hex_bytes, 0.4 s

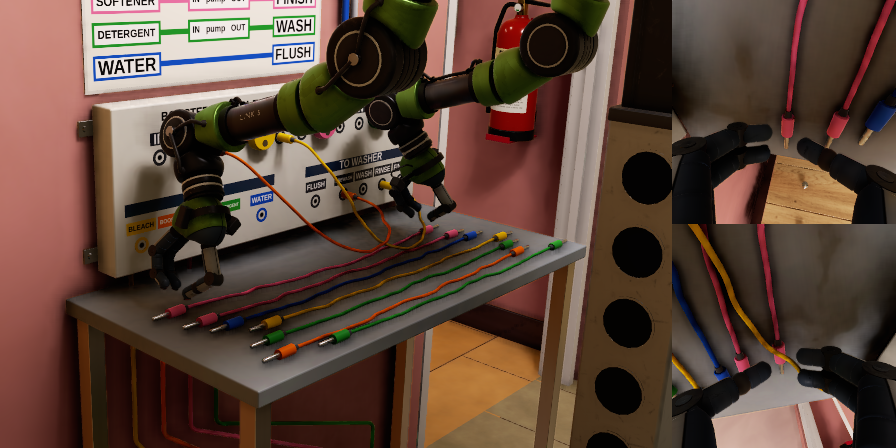R 189 493 1712, 10 94 32, -79 -12 61, 24, tips 0 -21 130, 12 20 131, -12 20 130. L -216 496 1262, -29 95 -15, 74 12 -66, 24, tips 0 21 129, 12 -20 131, -12 -20 131. Base. Camera 530, 1 29 96, 100 -4 0

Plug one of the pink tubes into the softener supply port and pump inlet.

73D80282080B7FB81ACEA8008008008008008008008008008108008228227F4833CA58008107F88007E28018007F47FA800800800
